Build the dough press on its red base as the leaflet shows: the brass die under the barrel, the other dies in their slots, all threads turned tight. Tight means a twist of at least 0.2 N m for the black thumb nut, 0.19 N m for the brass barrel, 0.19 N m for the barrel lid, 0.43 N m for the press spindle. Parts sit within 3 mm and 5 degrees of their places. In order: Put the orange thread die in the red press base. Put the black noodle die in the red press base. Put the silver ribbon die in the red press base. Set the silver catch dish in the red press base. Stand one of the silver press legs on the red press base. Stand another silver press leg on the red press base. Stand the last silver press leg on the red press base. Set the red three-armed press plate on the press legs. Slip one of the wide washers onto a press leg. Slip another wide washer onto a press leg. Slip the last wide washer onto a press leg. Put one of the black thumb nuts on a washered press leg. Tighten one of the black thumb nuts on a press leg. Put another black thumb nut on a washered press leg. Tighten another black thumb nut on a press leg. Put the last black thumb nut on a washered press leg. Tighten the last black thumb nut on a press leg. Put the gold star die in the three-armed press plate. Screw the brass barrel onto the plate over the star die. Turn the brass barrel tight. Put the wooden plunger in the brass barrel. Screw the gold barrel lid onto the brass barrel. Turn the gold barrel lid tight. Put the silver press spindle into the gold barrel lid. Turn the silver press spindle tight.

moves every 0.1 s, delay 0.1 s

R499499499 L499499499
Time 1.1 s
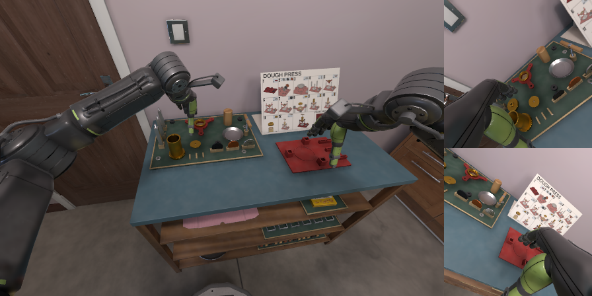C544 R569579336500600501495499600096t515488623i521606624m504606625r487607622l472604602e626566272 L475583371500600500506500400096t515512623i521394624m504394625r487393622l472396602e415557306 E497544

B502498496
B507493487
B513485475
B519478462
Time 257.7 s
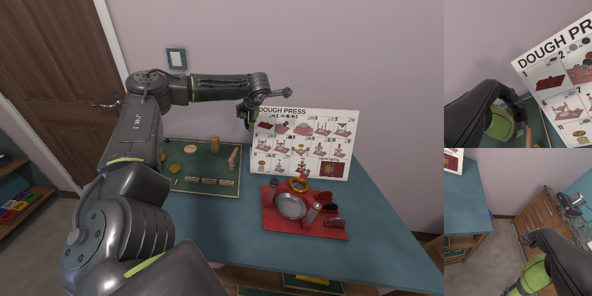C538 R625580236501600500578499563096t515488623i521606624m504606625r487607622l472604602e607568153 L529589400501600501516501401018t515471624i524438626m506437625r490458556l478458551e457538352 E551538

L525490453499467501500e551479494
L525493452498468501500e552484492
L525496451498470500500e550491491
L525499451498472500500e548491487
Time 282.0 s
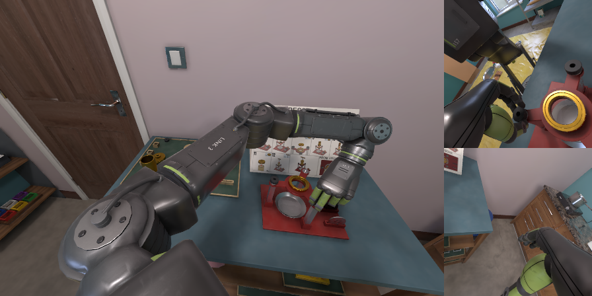C538 R625580236500600500578500563096t515488623i521606624m504606625r487607622l472604602e607567153 L570605325500600498578501562018t515470624i524436625m506436624r490457556l478458551e519550337 E551538

L498499501502547500500
L498499501501537500500e506488492
L499499501501521500500t499487497i498507498m500505499
L499499501501507500500t498490497i499506498m501504499
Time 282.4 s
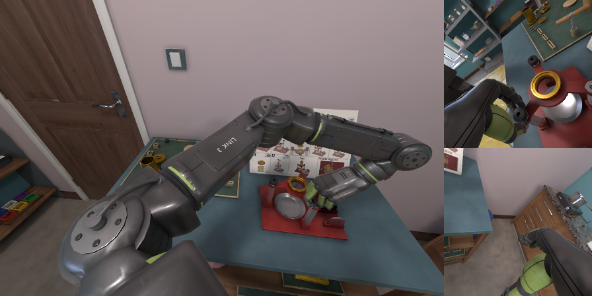C538 R625581236500600500578500563096t515488623i521606624m504606625r487607622l472604602e607568153 L570606324500600499600500497018t515470624i524436625m506436624r490457556l478458551e524545332 E551538

hold
hold
Lt500494498i499503499m500503499
Lt501499500i499500500m499501500
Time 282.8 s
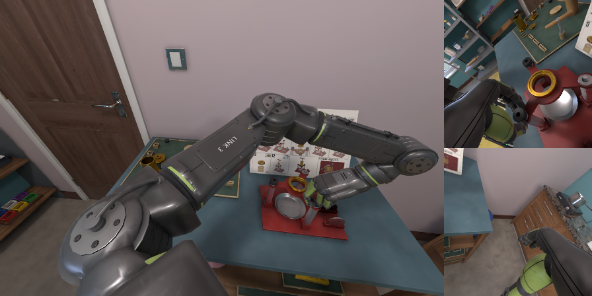C538 R625581236500600500578499563096t515488623i521606624m504606625r487607622l472604602e607568153 L570606325500600500600500491019t513470624i524437625m507436625r490457556l478458551e524544332 E551538

Lt501502500i500497500m499498500
L498499500500498500500t501504500i500495500m500496500
L498499500500488500500m500496500
L499499501500475500500m500498500
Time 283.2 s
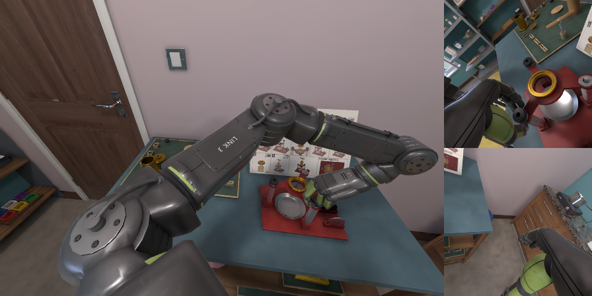C538 R625581236500600500578499563096t515488623i521606624m504606625r487607622l472604602e607568153 L570606325500600500600500495026t514474624i524433625m506433625r490457556l478458551e524544332 E551538

L499500501500459500500m500499500r500502503l500502503e495508505
L498500501500448500500r500501503l500501503
L497499501500443500500r500502506l501502506e479506519
L497499501500442499500r500500504l500501503
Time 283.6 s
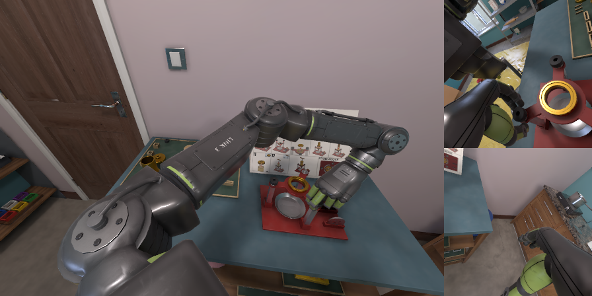C538 R625581236500600500578499563096t515488623i521606624m504606625r487607622l472604602e607567153 L570606325499600500582500557029t514475624i524431625m506431625r490458559l478459553e521547335 E551538

L497499501500442499500r500500504l500500503e463499527
L497499500500442499500r500500502l500500502
L498498500500441499500r500500502e450494525
L498498500499442499500
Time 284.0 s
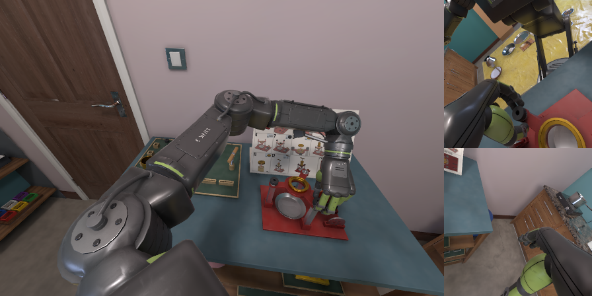C538 R625580236500600500578499563096t515488623i521606624m504606625r487607622l472604602e607567153 L570606325499600501508499600029t514475624i524431625m506431625r490459564l478460557e506547346 E551538

L498498500499443499500r500500502l501500501e449488515
L498498499500445499500r500501501
L498498499500452499500r500501501e468476502
L498498498500460498500l500501501
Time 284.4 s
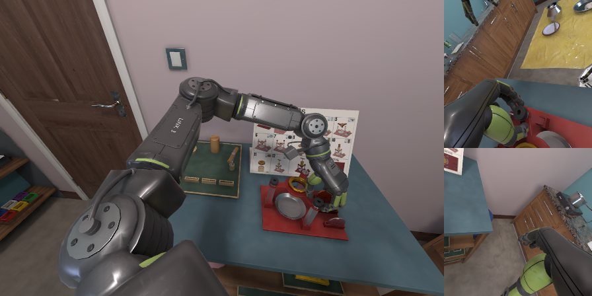C538 R625581236500600500578499563096t515488623i521606624m504606625r487607622l472604602e607567152 L570606325499600500431499572029t514475624i524431625m506431625r490459565l479460558e485542352 E551538

L498498498500463499500e491463490
L499499498500469499500
L499499499500477499500
L499499499500480500500
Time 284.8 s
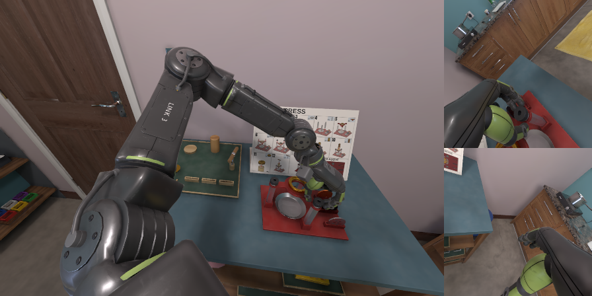C538 R625580236500600500578499563096t515488623i521606624m504606625r487607622l472604602e607568153 L570606325500600500404500530029t514475624i524431625m506431625r490460566l479461559e480526349 E551538

L498499499500481501500e515467479
L498499499500481501500e510481487
L498499499499481500500e504495496
L498500499500477500500e499511507
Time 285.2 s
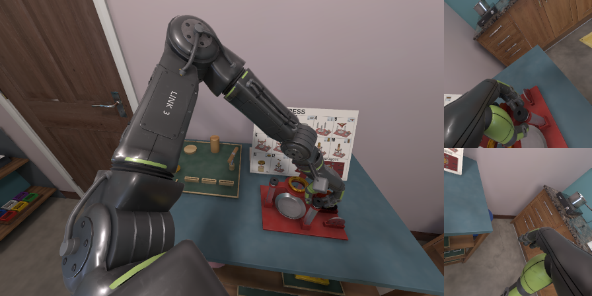C538 R625581236500600500578499563096t515488623i521606624m504606625r487607622l472604602e607568153 L569606325499600500400499501029t514475624i524431625m506431625r490460566l479461559e485514341 E551538

L499500500500469500500e499525515
L500498501500462499500
L500498500500456499500
L501498499501449500500
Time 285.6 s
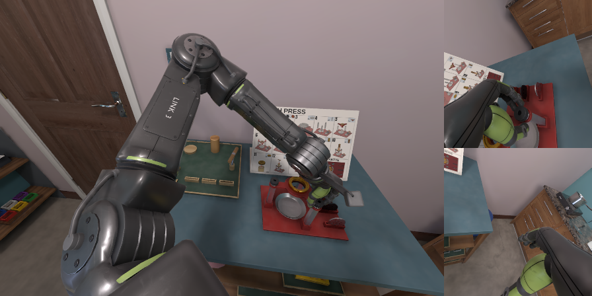C538 R625581236501600500578499563096t515488623i521606624m504606625r487607622l472604602e607568152 L569606324500600499411499453029t514475624i524431625m506431625r490460566l479461559e486520344 E551538

L501499499501444500500e546506485
L500499499500442500500
L499500499500441501500
L499500499500441501500e544508475
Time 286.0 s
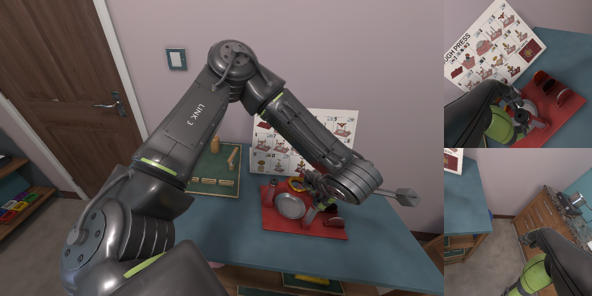C538 R625581236500600500578499563096t515488623i521606624m504606625r487607622l472604602e607568153 L570606325501600500476500403029t514475624i524431625m506431625r490460566l479461559e503522339 E551538

L499500499500442501500
L499500500500442501500
L499500499499447500500e524514485
L499500500499456500500e517508487
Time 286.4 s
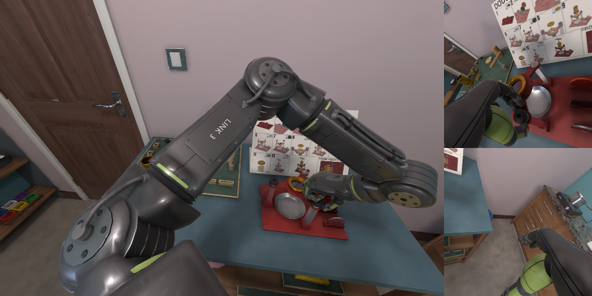C538 R625581236501600500578499563096t515488623i521606624m504606625r487607622l472604602e607568153 L570606325500600500560500420029t514475624i524431625m506431625r490460566l479461559e519528330 E551538

L499499500500471500500
L498499500500488500500
L498499500
hold
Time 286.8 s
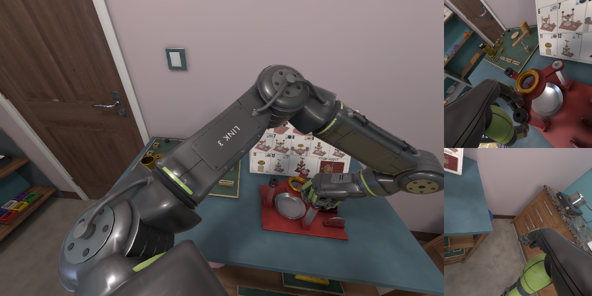C538 R625581236500600500578499563096t515488623i521606624m504606625r487607622l472604602e607568153 L570606324500600500584500445029t514475624i524431625m506431625r490460566l479461559e524530327 E551538

hold
L499499500500500500500t501496500i500504500m500505500
hold
Li500504500m500505500
Lt500497500i500504500
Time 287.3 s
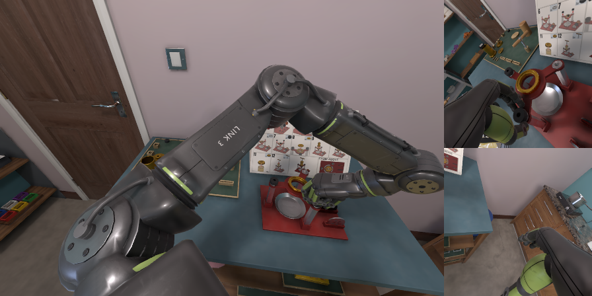C538 R625581236500600500578499563096t515488623i521606624m504606625r487607622l472604602e607568153 L570606324500600500584500445023t515472624i524434625m506434625r490460566l479461559e524530327 E551538

Lt500502500i500504500m501500500
L499499500500502500500t500499500i500501500m500502499
L499499500500512500500t501492498i499502499m500505498r500500499l500499499
L499499500500525499500t501488497i499504498m500506497r500500497l501500497
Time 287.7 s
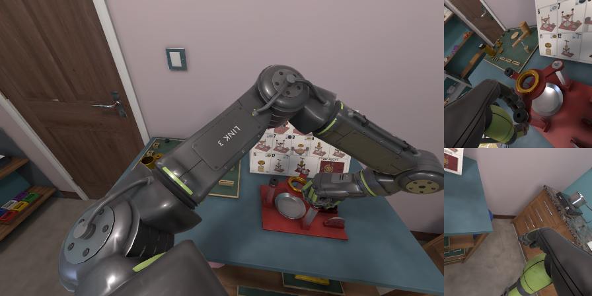C538 R625581236500600500578499563096t515488623i521606624m504606625r487607622l472604602e607568153 L570606324499600500583500444022t515473624i524437625m506435625r490460566l479461559e524530327 E551538

L498499500500539499500m500506498l501499497e488486505
L497499500500551500500i499505499r500500497e480489513
L497499500500556500500t499489497m500506498r500500497l501500498
L498499500500556500500t499487497i499506499m500507498l500500498
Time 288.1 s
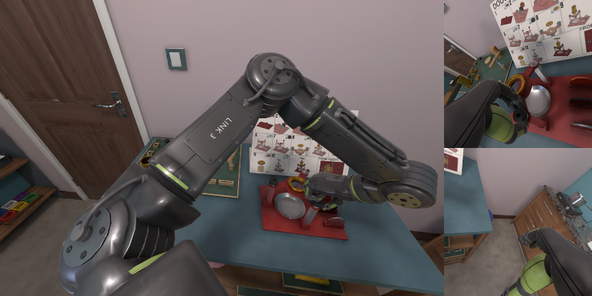C538 R625581236500600500578499563096t515488623i521606624m504606625r487607622l472604602e607568153 L570606325500600500540500409019t516471624i523437625m506436625r490460563l479460556e518526331 E551538

L498499501500556500500t499486496i499507498m499508497r500500497l500500498
L497499501500557500500t499485496l500500498
L497499501499557500500r500499497l500499498e451504526
L497499501499555499500l500499498
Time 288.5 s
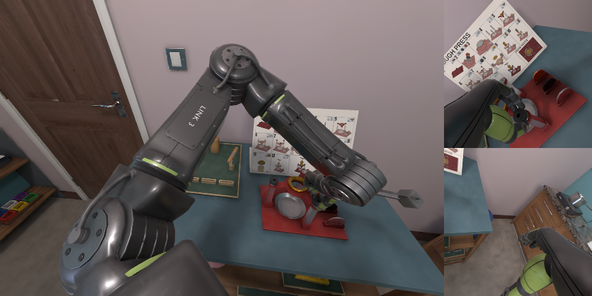C538 R625580236500600500578499563096t515488623i521606624m504606625r487607622l472604602e607568153 L570606324499600500457500410018t516471624i523438625m506437625r490460559l479460554e502524341 E551538

L497499501500550499500e457507517
L497499501500545499500r499499498l500499499
L498499501499540500500
L499499502499533500500
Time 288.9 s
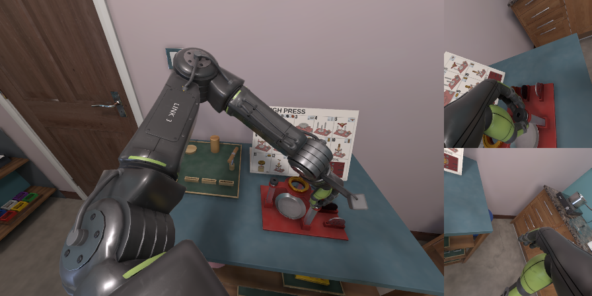C538 R625581236500600500578499563096t515488623i521606624m504606625r487607622l472604602e607567153 L569606324499600501406500466018t516470624i523438625m505437625r490459557l479459552e484527348 E551538

L499499503499529500500t498486496r500498499
L499499502499527499500e493515506
L500499502499527499500e492530511
L499499502499529500500e493544513
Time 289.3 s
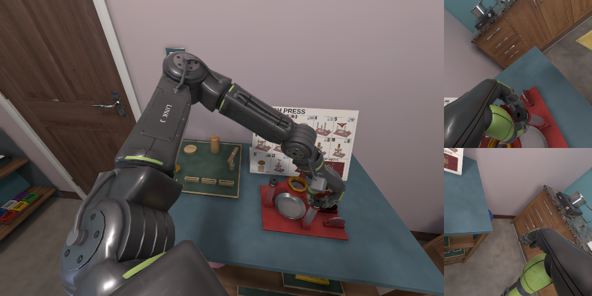C538 R625581236500600500578499563096t515488623i521606624m504606625r487607622l472604602e607568153 L569606324500600500401500514018t516470624i523438625m505437625r490457556l478458551e478530350 E551538

L499499502500532500500e500546510
L499499502500533500500t498485495l500500499e508538505
L499499502500537500500
L499500501500544500500
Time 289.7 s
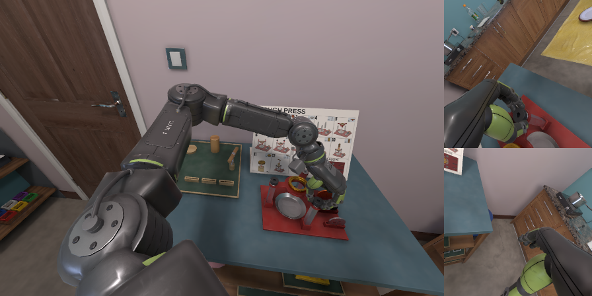C538 R625580236501600500578499563096t515488623i521606624m504606625r487607622l472604602e607567153 L569606325500600500418500557018t516470624i523438625m505437625r490457556l478458551e478547354 E551538

L500500501500550501500
L500500501500554501500e549511488
Re500500500 L500500501500557501500
L500500500500557501500e554501477
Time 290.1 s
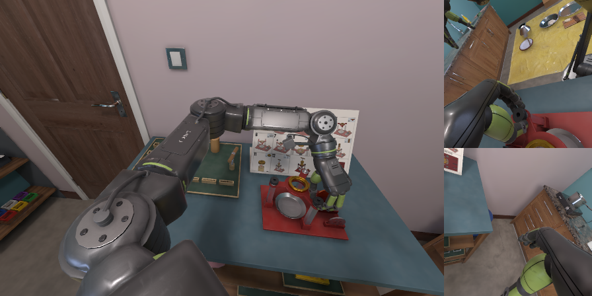C538 R625581236500600500578500563096t515488623i521606624m504606625r487607622l472604602e607568153 L570606325500600501477500597018t515470624i523437625m505436625r490456555l478458550e494555352 E551538

L500500499500557501500t497486496
Re500498499 L500500499501558501500e547493471
L500500499501558501500e541479469
L499499499501557501500e531479473
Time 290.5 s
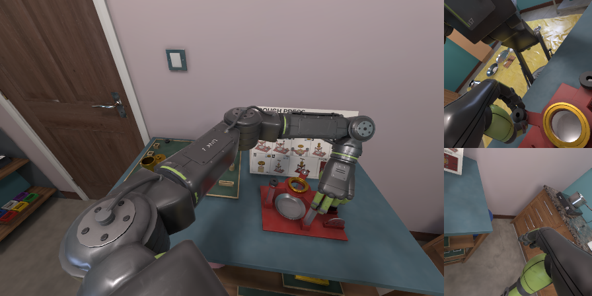C538 R625581236500600500578500563096t515488623i521606624m504606625r487607622l472604602e607567152 L570607325501600499559500580018t514470624i523438625m505436625r490456555l478458550e514555341 E551538

L499499499501552500500e523482479
L499499500501544500500
L499499500501531501500e507491491
L499499500501515501500
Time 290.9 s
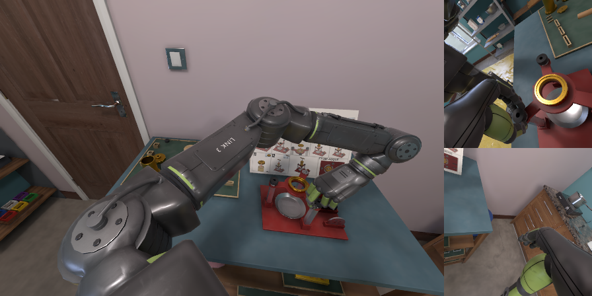C538 R625580236500600500578499563096t515488623i521606624m504606625r487607622l472604602e607567153 L570606325501600499599500516018t513470624i523438625m505436625r490456555l478458550e523546333 E551538

Lt500488496i500504498m501508497
Lt500490497i500503499m501506498
hold
Lt500494499i500501500m500504499
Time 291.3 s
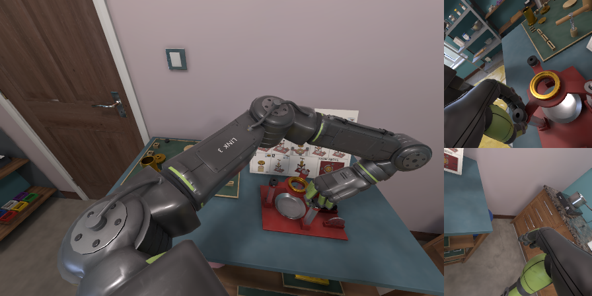C538 R625581236500600500578499563096t515488623i521606624m504606625r487607622l472604602e607567153 L570606325500600499600500503018t513471624i524438624m507436625r490456555l478458550e524545332 E551538

Lt500499500i500501500m499501500
Lt500502500i500498500m499498500
Lt500504500i500496500m500496500
L499499500500495500500
L499499500500483500500
L498500500500469499500t501501500i500498500m500499500r500501502l500501501
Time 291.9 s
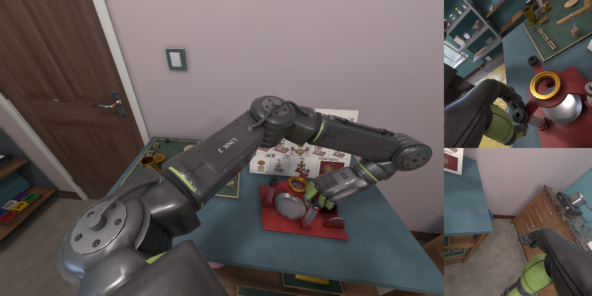C538 R625581236500600500578499563096t515488623i521606624m504606625r487607622l472604602e607567153 L570606325499600500600501506026t513474624i524434625m506432625r490456555l478458550e524546332 E551538

L498500501500454499500i500498500r500502506l501502505e489504511
L497499502500445500500i500498500r500502504l501501504
L497498502500443500500t501501500r500503504
L497499500500443500500r500502504l500501504e463501526
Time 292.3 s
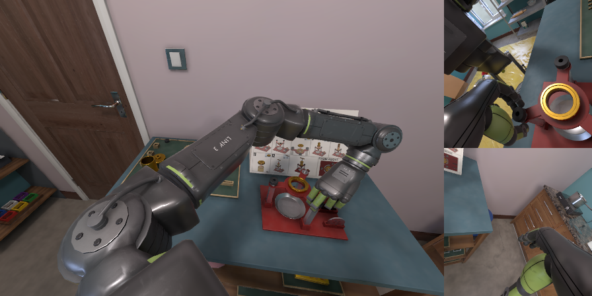C538 R625581236500600500578499563096t515488623i521606624m504606625r487607622l472604602e607567153 L570606325500600500576500565028t514475624i524432625m506431626r490458560l478460554e519548337 E551538

L498499500500442499500
L498498500500441499500l500501503e451494525
L498498500499442499500r500499501
L498498500499443499500r500499501e451487515
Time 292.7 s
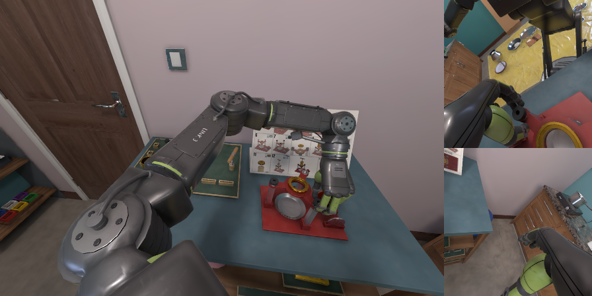C538 R625581236500600500578499563096t515488623i521606624m504606625r487607622l472604602e607567152 L570607325499600501499499600029t515476624i524431625m506431626r490460564l478461558e500547348 E551538

L498498500500445499500
L498498499500450499500r500500501e467474502
L498498499500459498500
L498498499500466499500
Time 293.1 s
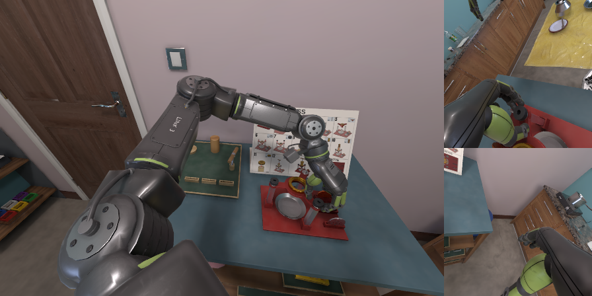C538 R625581236501600500578499563096t515488623i521606624m504606625r487607622l472604602e607567152 L570606325499600500426499567029t515476624i524431625m506431626r490460565l478461558e483539352 E551538

L499499498500469500500
L499499498500472500500i499500501e511454479
L499499499500477499500l501500501
L498499499500481500500e514468479
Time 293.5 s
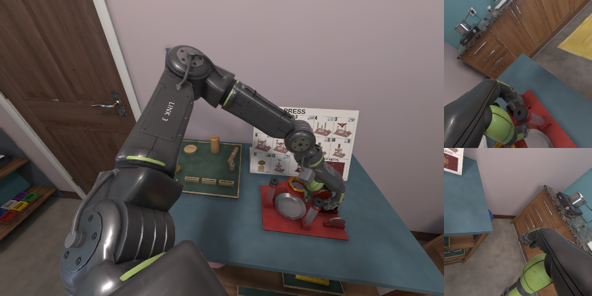C538 R625580236500600500578500563096t515488623i521606624m504606625r487607622l472604602e607567152 L570606325499600500403499525029t515476624i524431625m506431626r490460565l478461558e482522346 E551538

L498499499500482501500e508486490
L498499500500482500500i501500499e502499499
L499499500500482500500r500500501e498509506
L499500500500478500500e498518511
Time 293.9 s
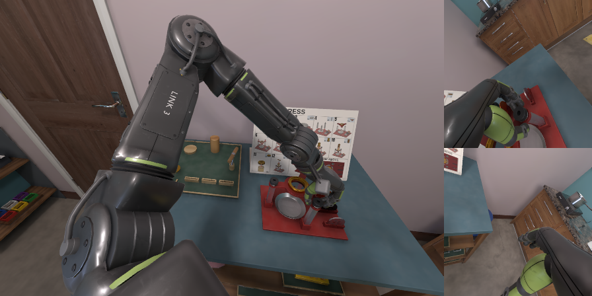C538 R625581236500600500578499563096t515488623i521606624m504606625r487607622l472604602e607567153 L569606325499600500400499498029t515476624i523431626m506431626r490460565l479461559e485514341 E551538

L500499500500467500500e504524513
L500498500500457500500
L500498500500450499500
L500499498501445500500e544505486
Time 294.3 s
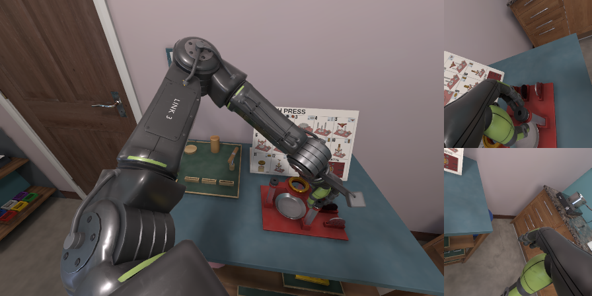C538 R625581236501600500578499563096t515488623i521606624m504606625r487607622l472604602e607567152 L569606325499600499413499451030t515476624i524431625m506431626r490460566l479461559e488522345 E551538

L500500498501442501500
L500500499500442501500
L499500500500442500500
L499500499500442500500e539510478
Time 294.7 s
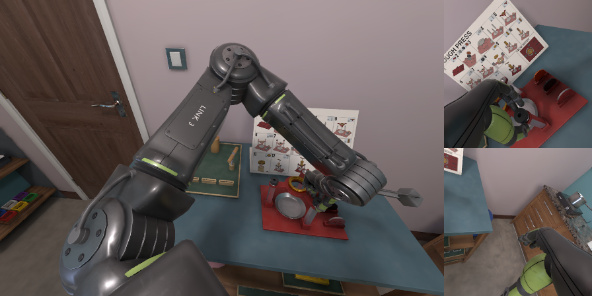C538 R625580236500600500578499563096t515488623i521606624m504606625r487607622l472604602e607567153 L570606325500600500479500402030t515476624i524431625m506431626r490460566l479461559e507524338 E551538

L499500499500442501500
L499500500499443501500e528512481
L499500500499449501500
L499499500500459500500
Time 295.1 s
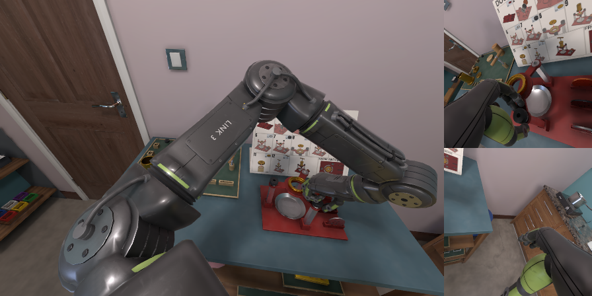C538 R625581236501600500578499563096t515488623i521606624m504606625r487607622l472604602e607567153 L570606325500600500562500422030t515476624i524431625m506431626r490460566l479461559e521529330 E551538

L498499500500475500500
L498499500500491500500
hold
hold
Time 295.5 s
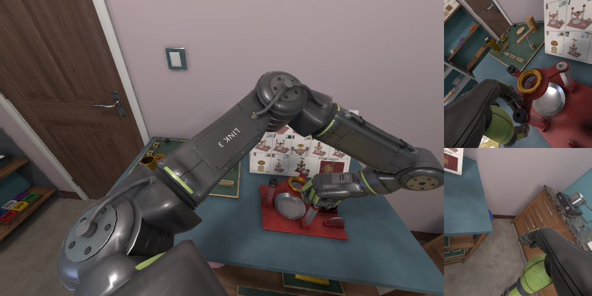C538 R625581236500600500578499563096t515488623i521606624m504606625r487607622l472604602e607567153 L570606324500600500588500453030t515476624i524431625m506431626r490460566l479461559e524533328 E551538

Lt500498500i500501500m500503499
Lt500496500i500504500m500506499
Lm500505500
Lt500496500i500504500m500504500
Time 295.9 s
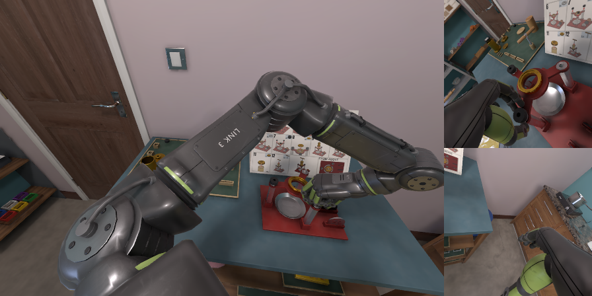C538 R625581236500600500578499563096t515488623i521606624m504606625r487607622l472604602e607567153 L570606324500600500588500453026t515474624i524432625m506434625r490460566l479461559e524533328 E551538

Lt500496500i500504500m500498500
L499499500500502500500t500501500i500504500m500498500
L499499500500512500500t500498499i499500500m500503499e499494498
L498499500500524500500t501492498i499502499m500506499r500500498l500499498
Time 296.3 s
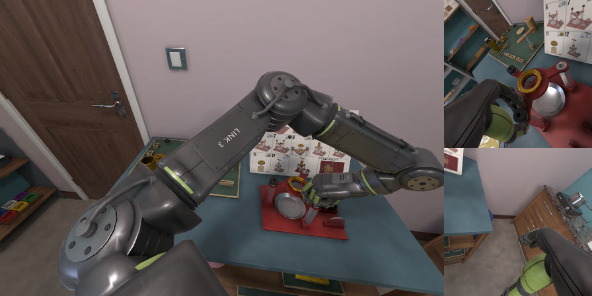C538 R625581236500600500578499563096t515488623i521606624m504606625r487607622l472604602e607567153 L570606324500600500588500452022t515472624i524436625m506434625r490460566l479461559e524533328 E551538

L498499500500538499500r500500497l500500497
L498499500500550499500r500500497e482483509
L498499500500555500500t499492498i500502499m500505498r500500497l501500497
L497499500500555500500t498490497i499503499r500500497
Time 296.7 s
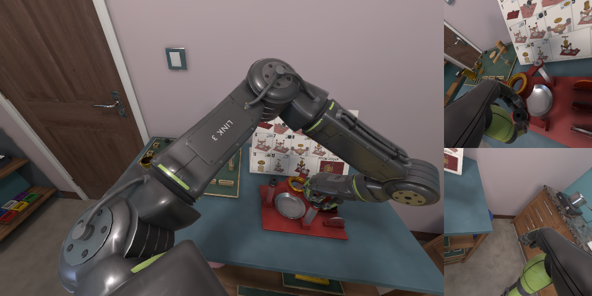C538 R625581236500600500578499563096t515488623i521606624m504606625r487607622l472604602e607567153 L570606325500600500549500413019t517471624i524437625m506436625r490460564l479461557e519527330 E551538

L497499500500555500500t498489497i499504499m500506498r500500497l501499498e466489519
L498499500500555500500t498487496i499505499m500507497r500500497l500500498
L498499500499556500500t498486496m500508497l500500498e456498524
L497499501499555499500t498485496i499506499r500499497l500500498
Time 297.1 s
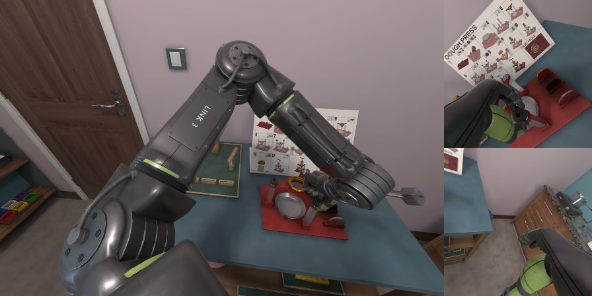C538 R625580236500600500578499563096t515488623i521606624m504606625r487607622l472604602e607567153 L570606324499600500467500406018t517470624i523437625m506436625r490460560l479460554e505522338 E551538

L497499501499553499500l500499498e453507521
L497499502500550500500
L498499502500542499500i499506498r499499499l500499499
L498499502499532499500e483496502
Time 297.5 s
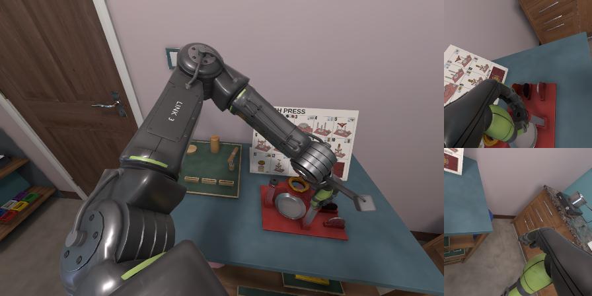C538 R625581236500600500578499563096t515488623i521606624m504606625r487607622l472604602e607567152 L569606324499600500409499459018t517469624i523437625m507436625r491459557l479460552e486525347 E551538

L498499503499526500500
L499499503500524500500t497487495m499509496r500499499l500499499
L500499503500524499500e492516508
L500499503499525500500e490534515
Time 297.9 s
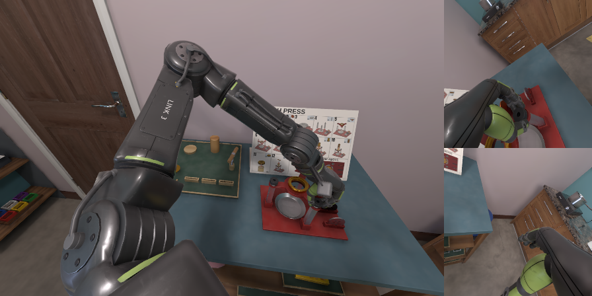C538 R625581236500600500578499563096t515488623i521606624m504606625r487607622l472604602e607567153 L569606324500600501400500503017t517469624i523437625m506436625r490458557l478459551e481524347 E551538

L499499503499526500500e490544516
L499499503499527500500t496486496r500499500e496543512
L500499503499530500500e502545509
L500499503499537501500t494487496e513549505
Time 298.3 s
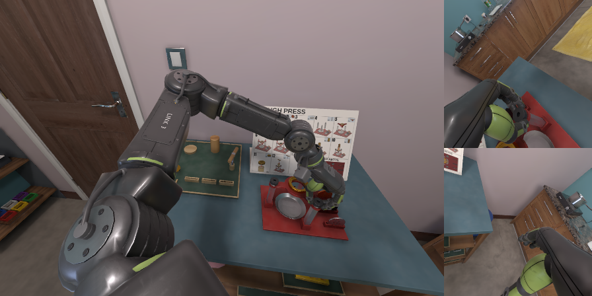C538 R625581236501600500578499563096t515488623i521606624m504606625r487607622l472604602e607567152 L570606324500600501409500542017t517469624i523437625m506436625r490458556l478458550e478540353 E551538

L500499503499542501500e523541500
L500499502499537500500
L500499502499528500500
L500499502499524501500t492487496
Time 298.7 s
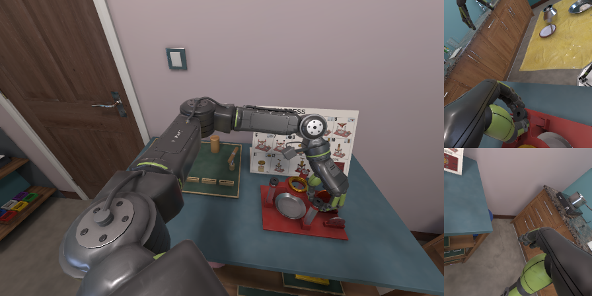C538 R625581236501600500578499563096t515488623i521606624m504606625r487607622l472604602e607567153 L570606325500600501446500584017t518469624i523436625m506436625r490457556l478458550e485555354 E551538

L499499502499522501500
L500499501500514500500t490488495
L500499501
hold
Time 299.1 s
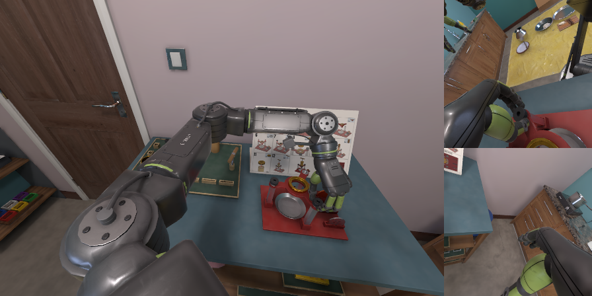C538 R625581236500600500578499563096t515488623i521606624m504606625r487607622l472604602e607567153 L570606325500600500474500596017t519468624i523436625m505436625r490457556l478458550e492557352 E551538

L499499502499500501500
hold
hold
hold
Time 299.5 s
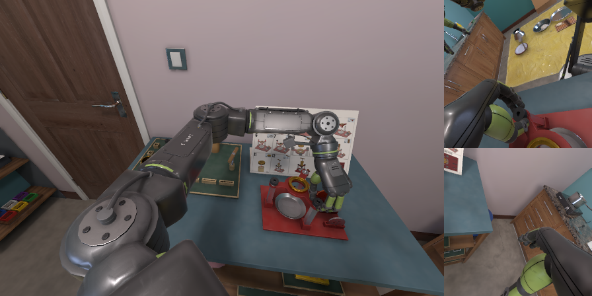C538 R625581236500600500578499563096t515488623i521606624m504606625r487607622l472604602e607567153 L570606325500600500475500597017t519468623i523436625m505436625r490457556l478458550e493558352 E551538

L500499501500501500500t490480492i499513496m501512495l500500501
L500499501500509500500t492472488i498517494m500516493
L500499501499517501500e517497494
L500499501499521501500t492471487i498517494m499517493
